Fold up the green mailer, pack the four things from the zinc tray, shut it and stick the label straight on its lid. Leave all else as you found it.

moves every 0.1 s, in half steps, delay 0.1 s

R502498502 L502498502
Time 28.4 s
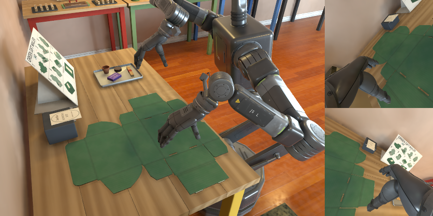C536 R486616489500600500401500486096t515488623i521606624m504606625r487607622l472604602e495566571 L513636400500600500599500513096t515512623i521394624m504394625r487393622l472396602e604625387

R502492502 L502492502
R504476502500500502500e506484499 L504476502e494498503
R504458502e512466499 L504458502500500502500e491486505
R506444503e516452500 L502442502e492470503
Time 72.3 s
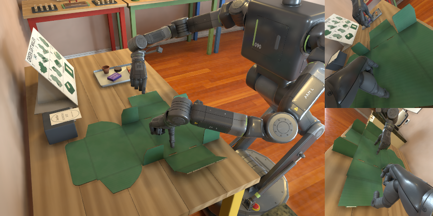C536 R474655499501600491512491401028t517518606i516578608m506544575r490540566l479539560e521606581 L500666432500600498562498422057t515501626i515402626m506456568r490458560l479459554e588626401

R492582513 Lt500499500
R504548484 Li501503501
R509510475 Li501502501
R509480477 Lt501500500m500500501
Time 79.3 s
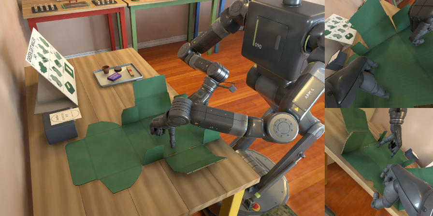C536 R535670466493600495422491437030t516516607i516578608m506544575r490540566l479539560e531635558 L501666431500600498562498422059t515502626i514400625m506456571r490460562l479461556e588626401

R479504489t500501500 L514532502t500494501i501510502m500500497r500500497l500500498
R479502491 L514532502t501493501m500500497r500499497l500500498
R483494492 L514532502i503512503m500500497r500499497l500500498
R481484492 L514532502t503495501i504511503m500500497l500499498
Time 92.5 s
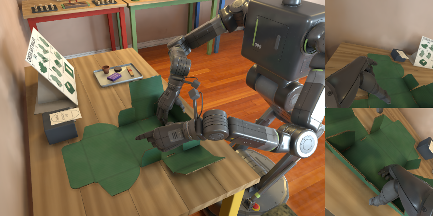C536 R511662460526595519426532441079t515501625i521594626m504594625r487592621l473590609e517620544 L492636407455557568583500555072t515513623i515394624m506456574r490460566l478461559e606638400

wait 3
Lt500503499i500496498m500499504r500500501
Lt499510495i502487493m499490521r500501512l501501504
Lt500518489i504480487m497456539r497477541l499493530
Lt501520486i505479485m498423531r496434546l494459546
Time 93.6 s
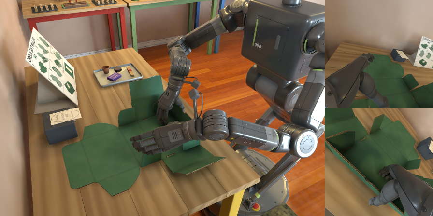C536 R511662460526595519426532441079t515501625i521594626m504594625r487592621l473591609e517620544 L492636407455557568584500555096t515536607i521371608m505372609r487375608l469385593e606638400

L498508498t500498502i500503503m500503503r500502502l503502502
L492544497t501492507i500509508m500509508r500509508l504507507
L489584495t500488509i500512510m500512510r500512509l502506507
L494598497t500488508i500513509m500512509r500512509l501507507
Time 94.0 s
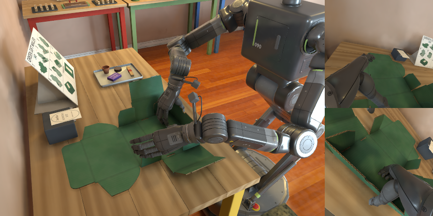C536 R511662460526595519426532441079t515501625i521595626m504594625r487592621l473591609e517620544 L491642406455557568584500555096t515532611i521375612m504375613r487376611l471383592e606639400

L504576500t500491505i500512508m500512508r500510507l500508507
L517536508500500498500t500495503i500506504m500506503r500504503l500505504
L526496515502500496500t500497502i500505503m500505503r500504502l500504503
L534472518503500494500t500496502r500502501
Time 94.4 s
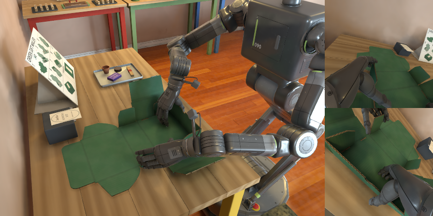C536 R511662460526595519426532441079t515501625i521594626m504594625r487592621l473591609e517620544 L493654407456558569584499555096t515521618i521388621m504388622r487387618l472391599e609642404

L536464518t500497502i500504501m500501500r500501500l500502501
L540466521502500496500t500495501i500509503m499507501r501503501l500503502
L541468525505500495500t501483504i500514504m499511502r501505502
L545474528505502493500t501482504i500513503m499511502r501506502
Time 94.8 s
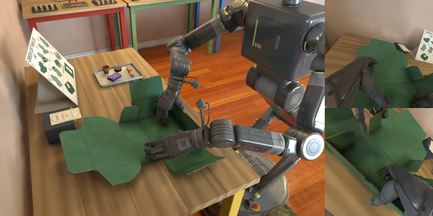C536 R511662460526595519426532441078t515501625i521593627m504594625r487592621l473591608e517620544 L500647411457558569583497555096t515516620i521395623m505386621r486384617l472396602e615644403

L549480528505502493500t500511496i500493498m498503502r501506503l500496497
L551490530507502491500t500511498m498501501r501508503
L551498530507500489500r502509504
L551508530507500489500m496504501r502510504l500498499
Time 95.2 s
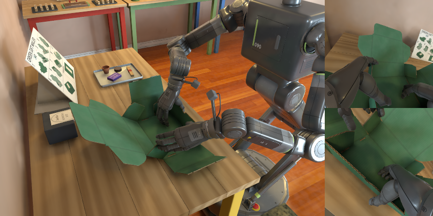C536 R511662460526595519426532441078t515501625i521593626m504594625r487592621l473591608e517620544 L510642416459557571583492555096t515517620i521392623m507387623r486384617l473395602e621645402

L551518530r503510504
L545526528502502496500m495504501r503511504
L536530522500504502500t500498502i500503502m494504502r502510504l499503502
L517526510503508506500t499493503i500508503m495507502r501512503l500508505
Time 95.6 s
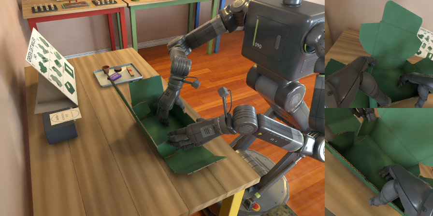C536 R511662460526595519426532441079t515501625i521594626m504594625r487592621l473591608e517620544 L519644421459557571583491555096t516516621i521391622m508392624r487386619l472393601e630648404

L500518500509512507500t500488503i500512503m496510501r501515503l500510506
L489514493515514506500t500487502i500511501m496512500r501514502l500509504
L485512492520514504500t500492501i500509500m496511500r502510502l500509504
L485510492520514504500t500498500i500505500m496505500r502510501l500505502
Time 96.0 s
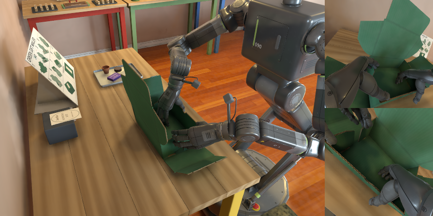C536 R511662460526595519426532441079t515501625i521595626m504594625r487592621l473592608e517620544 L520646421461551577588495548083t515504624i521404625m508407625r486396620l473406607e634648404

L485510492518514504500t500498500i500506500m497502500r502513501
L485510492516512504500t500495500i500505500r502506500
L485512494514510504500r501506500
L487516494505506511500t500495500r500503500
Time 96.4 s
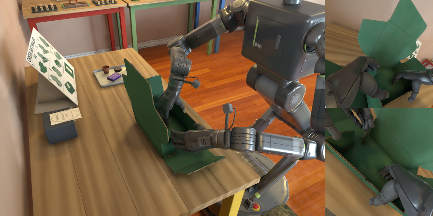C536 R511662460526595519426532441079t515501625i521595626m504594625r487592621l473592608e517620544 L518646421466540585592495539072t515500624i521411625m507414625r487408621l473410609e631647403

L489522495496502520500t500498500i500502500m497498500
L493530495491500523500t500497500i500500501m498496500r500502501
L497534494489502521500i500499500m497495500
L499538494489502521500i500499500m496494500
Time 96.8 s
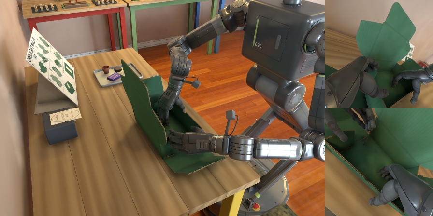C536 R511662460526595519426532441079t515501625i521595626m504594625r487592621l473592608e517620544 L517647421462536585592510537067t515496624i521412626m509416625r487411622l473410609e631649406

L499540492490500519500t498500500m495493501
L497538494493498509500t493501500m494493501
Rt500502500m500499500 L497536494496498500500t489504500m493494501
Rt500502500 L497534494t487505499m492496500
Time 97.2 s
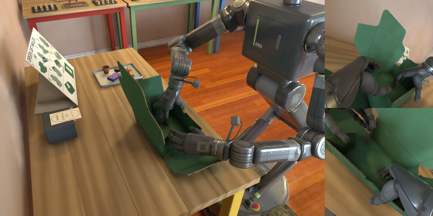C536 R511662460526595519426532441077t515502626i521595626m504594625r487592621l473592608e517620544 L517649420459535584591524534066t526491625i522411625m509411625r487411622l473410609e631651411

Lt486506499m491498500
Rt500502500i499499500m500499500r500499500l499501500 Lt484506499m490500500
Lt482507499m490502500
Ri499499500 Lt481507499m489503500
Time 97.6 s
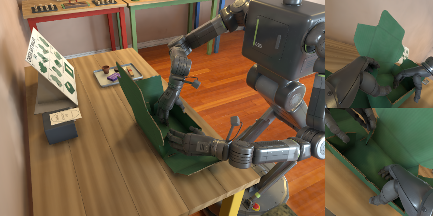C536 R511662460525595518426531441075t515504626i521595626m504593625r487591621l473592608e517620544 L517649420459535584591524534068t526492624i522411625m509407626r487411622l473410609e630651410

Rt500500499m500499500r500499500l500499500 Lt479507498m489504499
Rt500499500 Lt477507498m489504499
Ri500499500r500498500 Lt475506497m489504499
Rt500499500m500499500r500498500l500499501 Lt474506497m489502500
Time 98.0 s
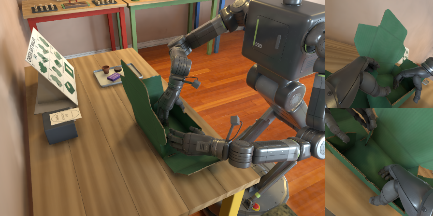C536 R511662460525595518426531441075t515504625i521595626m504592625r488590621l472591608e517620544 L517648421459535584591524534067t524494625i521411625m506412625r487411622l473410609e630651410

Lt472506496m489500500
Rt500499499 Lt472507496
Lt472507495m491497500
R505514507t500496500i499500500m500504500r500508500l500507497 Lt473507495
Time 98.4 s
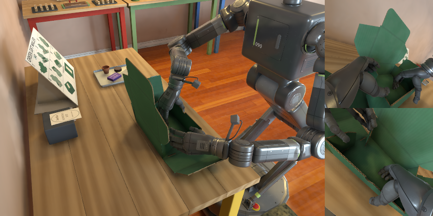C536 R511662460525595518426531441076t515503625i522595626m504592625r488589621l472590609e517620544 L517648421459535584591524535066t520494625i521411625m503415625r487412622l473410609e630651410

R509494509t500496500m500503500r500507500l500506498 Lt473507495m492496500r501498499
R513468510t500504500i499495500m500495500r500496500l500497501 Lm492495500
R513438508502498498500t500505500i500489500m500495500r500495500 Lt474507495
R503420510498492504500t500503500m500495500r500495500l500495502 Lt482507497m495495501
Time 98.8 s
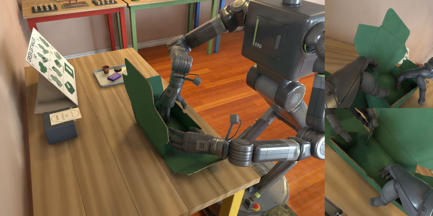C536 R513658462527594521426534442075t515502625i521593626m504591625r488591622l472592608e516619544 L516647421459535584591523535067t519495625i521411625m503415625r488411621l473410609e630651410

R486410516491486511500t500503500i500496500m500496500r500497500l500498500 Lt492499500i500503500m500498501
R469406520486482514500t500503500i500498500e479454542 Lt495494500i500505500m501500500r500500501
R463406524484478516500 Lt494491500i499506500
R458414529482474516500t500507500i500494500m500494500r500494500l500495500 Lt490494500i500503500
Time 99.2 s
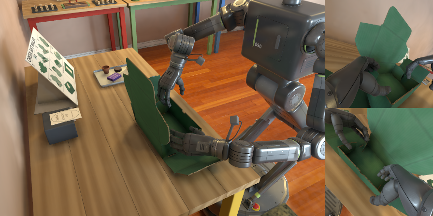C536 R510640466517597516430523433065t515506625i521586625m504586625r488587622l472588609e513612549 L517649420459535584591523535061t527491625i521415625m508415625r488410621l473410609e631651410

R455426537482472516500t500510500r500495500l500494500 Lt488498500i499500500m496498500
R448440544484470512500t500510500i500495500m500495500r500495500l500494500 Lt488501500i500498500
R444454550487470510500t500503500i500495500m500495500r500495500l500495500 Lt487503500i500497500m496497501
R441468553485468508500t500503500i500495500m499495500r500495500l500496500 Lt487505500
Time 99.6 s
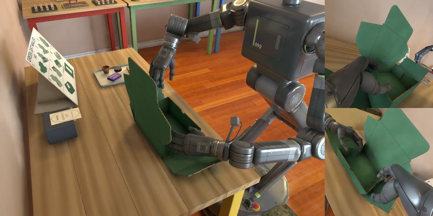C536 R500625474505600506444508418050t515515625i521581625m505581625r488581622l472582609e512605562 L517649420459536584591523535057t528487625i521415625m508415625r488411622l473410609e631651410

R438478559485468508500t500499500i500499500m499499500r500495500 Li500498500
R434490565483470506500t500509499i500496500m500498500 Lt487506500
R427500572483470506500t500501500i500498500m500498500
R425508574483472506500t500506499i500496499 Lt487507500i500499500
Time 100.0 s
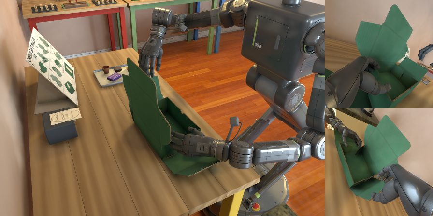C536 R488621487499600495463495407043t515519624i521576625m504577625r488576622l472578609e517601579 L516649420459536584591523535058t529487625i521414625m508413625r488411622l473410609e631651410

R422512577481472508500t500498500i500499500
R436512561485478506500t500499500 Li500499500
R464508532492488503500 Lm496499500
Ri500501500
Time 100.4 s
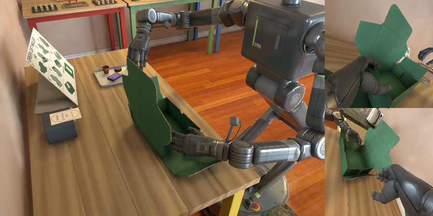C536 R474623501497598483479482404041t515519624i521575625m504575625r488576622l472578609e524600590 L516649420459536584591523535059t529487625i521413626m508412625r488411622l473410609e631651410

hold
R498502496
R496506498500498500500t500498500i500502500m500502500r500502500l500502500
R481538506494488501500t500496500i500504500m500504500r500504500l500504500
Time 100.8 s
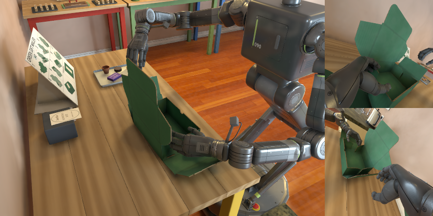C536 R474623501496598482480482404041t515519624i521575625m504575625r488576622l472578609e524600590 L516649420459536584591523535059t529487625i521413626m508412625r488411622l473410609e631651410

R462574512486478502500t500498500i500502500m500502500r500502500l500501500
R458600511482474502500t500494500i500505500m500506500r500506500l501504500
R468600500480474502500t500498500i500501500m500501500r500502500l500501500
R492590479480476502500t500495500i500504500m500504500r500505500l500505500e502552464
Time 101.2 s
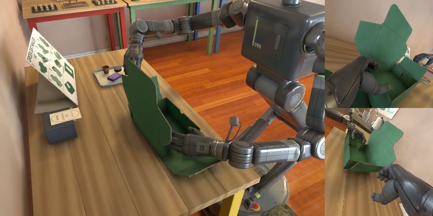C536 R468637503499596472494472404050t515514624i521580625m504580625r488580622l472582609e525607588 L516649420459536584591523535059t529487625i521413625m508412625r488411622l473410609e631651410

R511576457480476500500l500503500e503548460
R528550437480476500500r500502500
R533524425478476497500
R531496425476474497500m500501500
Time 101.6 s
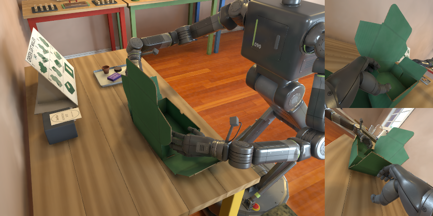C536 R471650493505591458510458410056t515511624i521582625m504582625r488583622l472586609e526617579 L516649420459536584591523535059t529487625i521413625m508412625r488411622l473410609e631651410

R529478427474472495500
R526474431474472495500
R526482433477472493500
R524492432485470494500i500501500
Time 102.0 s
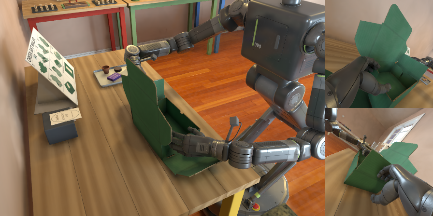C536 R478646479517582445524442422056t515511624i521582625m504583625r488583622l472586609e523622567 L516649420459536584591523535059t529487625i521413625m508412625r488411622l473410609e631651410

R526502431494470497500
R526508435511476505500
R525514443525482511500i500506501e477476459
R517514456534488518500i500506501
